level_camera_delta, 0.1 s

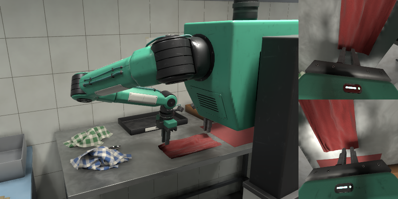R 291 515 1231, -3 100 6, -49 -7 87, 13. L 65 514 1099, -4 100 7, 48 8 -87, 17. Base. Camera 567, -1 27 96, 100 3 0

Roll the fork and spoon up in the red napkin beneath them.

R497500505498500499500 L498500506498500498500
